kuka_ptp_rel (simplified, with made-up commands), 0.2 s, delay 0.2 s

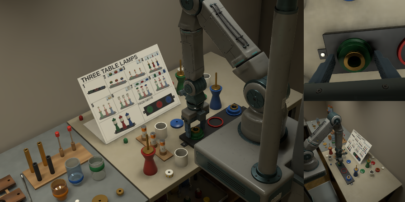R joints -3 46 0 138 0 -4 4, 373 18 821, 0 0 -100, 0 -100 0, 70. Torso joints 607. Base. Camera -587 909 1899, 67 -47 -57, -62 -78 -7

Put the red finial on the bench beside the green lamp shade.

PTP_REL {A1 -0.88, A2 -7.88, A3 -0.11, A4 0.58, A5 0.79, A6 7.31, A7 0.80}
GRIP(37.1)
